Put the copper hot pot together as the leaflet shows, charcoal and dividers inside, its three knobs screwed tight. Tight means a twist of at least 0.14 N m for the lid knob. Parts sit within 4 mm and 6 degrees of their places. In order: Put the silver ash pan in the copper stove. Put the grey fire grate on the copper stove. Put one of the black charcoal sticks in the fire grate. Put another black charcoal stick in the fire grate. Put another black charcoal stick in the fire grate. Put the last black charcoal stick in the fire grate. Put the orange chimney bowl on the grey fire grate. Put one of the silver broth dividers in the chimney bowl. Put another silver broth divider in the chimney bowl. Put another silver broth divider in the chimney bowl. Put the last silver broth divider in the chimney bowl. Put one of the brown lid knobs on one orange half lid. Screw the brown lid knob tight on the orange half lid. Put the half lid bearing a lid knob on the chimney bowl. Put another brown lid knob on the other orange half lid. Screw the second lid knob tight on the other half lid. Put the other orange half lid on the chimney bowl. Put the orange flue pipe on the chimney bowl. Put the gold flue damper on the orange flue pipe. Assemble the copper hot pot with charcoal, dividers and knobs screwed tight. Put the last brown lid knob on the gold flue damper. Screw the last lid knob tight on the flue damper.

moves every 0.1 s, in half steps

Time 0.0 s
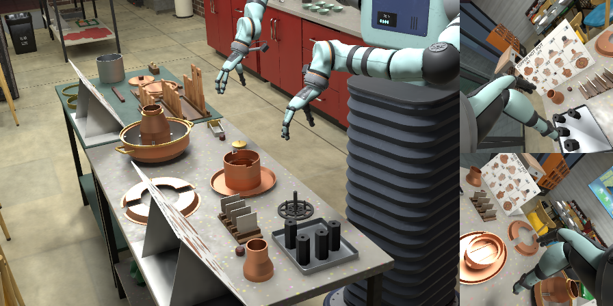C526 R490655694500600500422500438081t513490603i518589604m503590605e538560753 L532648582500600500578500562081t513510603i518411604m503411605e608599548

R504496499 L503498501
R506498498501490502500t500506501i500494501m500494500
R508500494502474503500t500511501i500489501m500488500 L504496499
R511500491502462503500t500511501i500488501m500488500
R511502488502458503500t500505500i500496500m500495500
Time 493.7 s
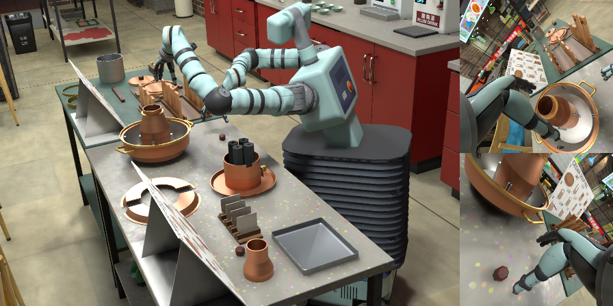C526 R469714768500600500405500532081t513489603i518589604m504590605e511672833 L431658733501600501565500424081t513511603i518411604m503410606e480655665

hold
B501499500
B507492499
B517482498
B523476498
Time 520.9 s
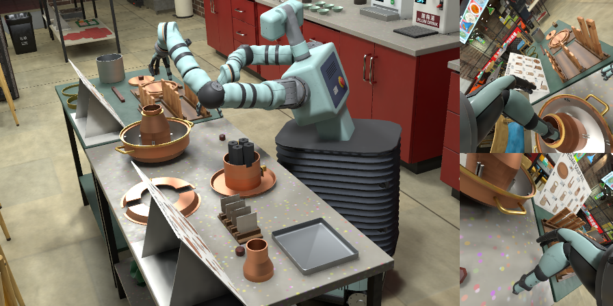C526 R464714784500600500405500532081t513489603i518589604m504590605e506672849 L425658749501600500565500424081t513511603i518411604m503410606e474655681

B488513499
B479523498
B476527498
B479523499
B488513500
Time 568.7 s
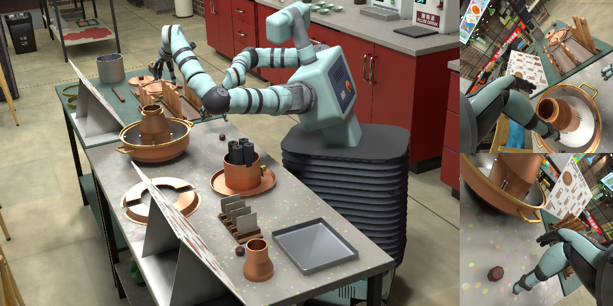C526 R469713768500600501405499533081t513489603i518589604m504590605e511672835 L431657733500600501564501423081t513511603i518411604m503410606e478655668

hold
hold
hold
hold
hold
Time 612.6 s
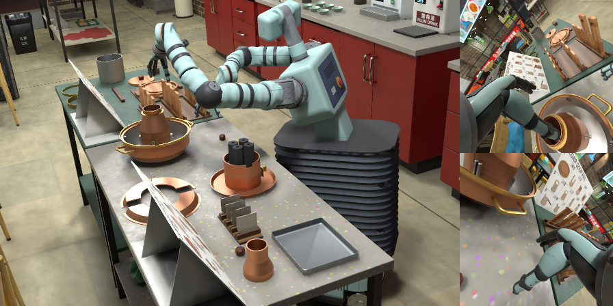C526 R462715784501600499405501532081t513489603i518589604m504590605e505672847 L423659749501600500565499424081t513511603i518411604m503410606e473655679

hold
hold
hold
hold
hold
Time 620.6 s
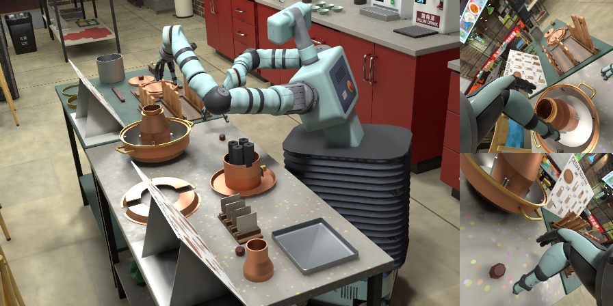C526 R470714770500600499405501533081t513489603i518589604m504590605e513672834 L431658735501600500564500423081t513511603i518411604m503410606e480655666

hold
hold
hold
hold
hold
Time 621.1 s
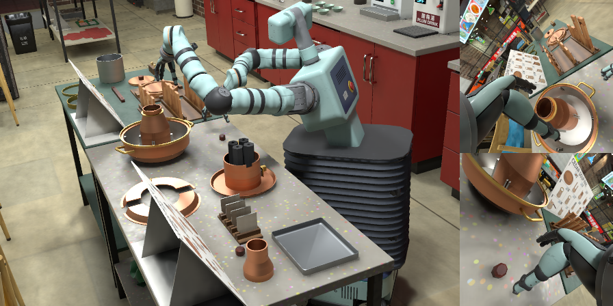C526 R470714769500600500405500533081t513489603i518589604m504590605e513672834 L431658734501600500564500423081t513511603i518411604m503410606e480655666

hold
hold
hold
hold
B504496500
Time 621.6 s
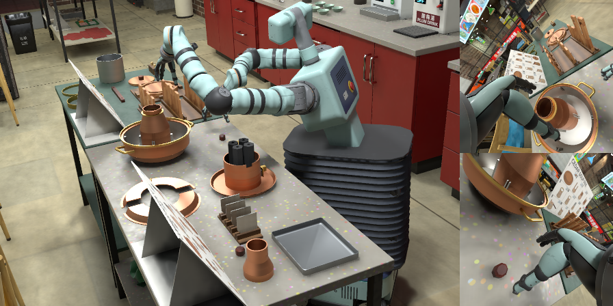C526 R470714769500600500405500532081t513489603i518589604m504590605e513672834 L432658734501600501564500423081t513511603i518411604m503410606e480655666

B514486500
B523478501
B525475501
B521479501
B511490501
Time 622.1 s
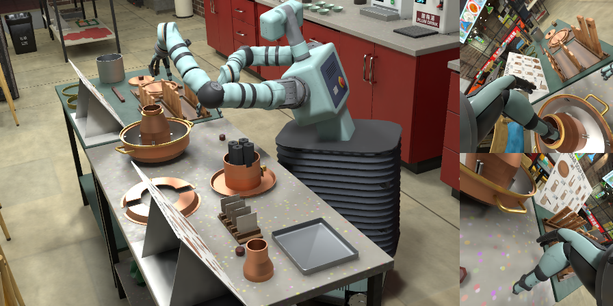C526 R464715784501600499405501532081t513489603i518589604m504590605e507672847 L425658749501600500564499424081t513511603i518411604m503410606e475655680

hold
hold
hold
hold
hold
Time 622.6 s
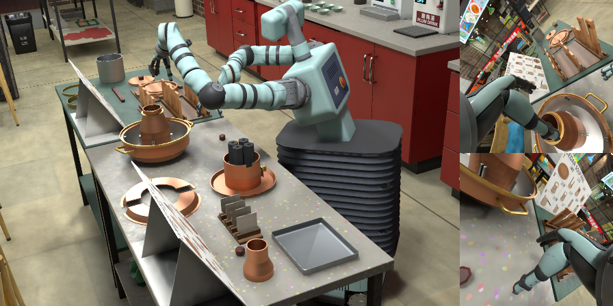C526 R464714783500600500405500532081t513489603i518589604m504590605e507672848 L426658747501600501565500424081t513511603i518411604m503410606e474655680

hold
hold
hold
hold
hold
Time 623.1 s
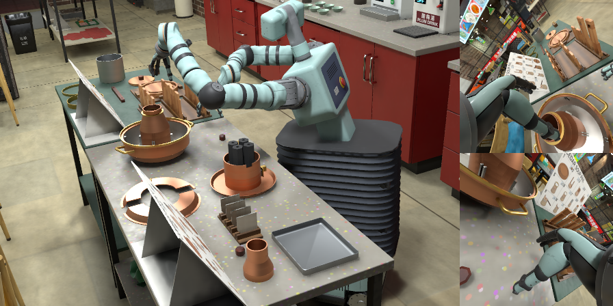C526 R464714783500600500405500532081t513489603i518589604m504590605e507672848 L426658748501600501565500424081t513511603i518411604m503410606e475655680

hold
hold
hold
hold
hold
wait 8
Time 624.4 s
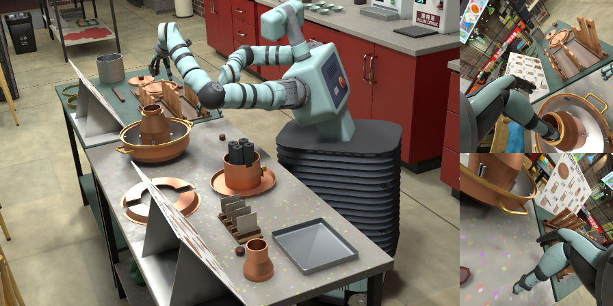C526 R464714783500600500405500532081t513489603i518589604m504590605e507672848 L426658748501600501565500424081t513511603i518411604m503410606e474655680

B498502500
B490510500
B481519499
B476524499
B477523499
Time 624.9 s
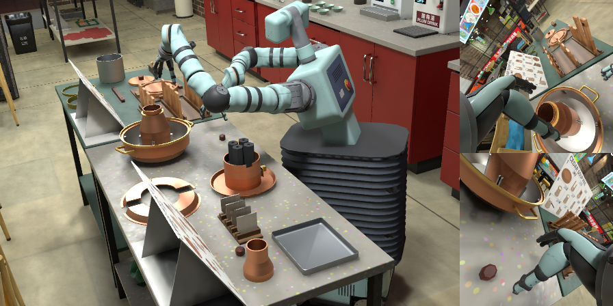C526 R469714772500600500405500532081t513489603i518589604m504590605e511672838 L431657736500600501564500424081t513511603i518411604m503410606e479655670

B486514499
hold
hold
hold
hold
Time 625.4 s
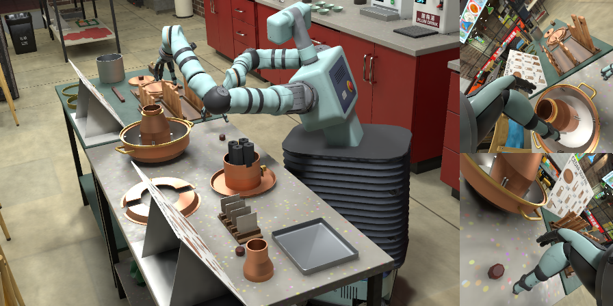C526 R469714771500600499405501533081t513489603i518589604m504590605e513673835 L431658736501600500564500423081t513511603i518411604m503410606e479655667

hold
hold
hold
hold
hold
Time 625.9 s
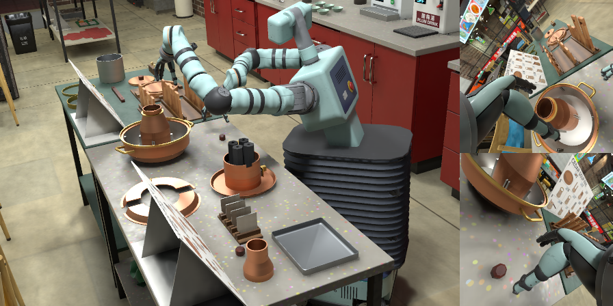C526 R470714770500600500405500533081t513489603i518589604m504590605e513672834 L431658735501600500564500423081t513511603i518411604m503410606e480655666

hold
hold
hold
hold
B505495500
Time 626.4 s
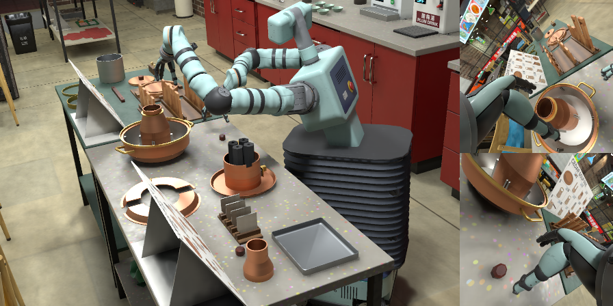C526 R470714770500600500405500532081t513489603i518589604m504590605e513672834 L431658734501600501564500423081t513511603i518411604m503410606e480655666

B515485500
B523477501
B524475501
B519480500
B509491500
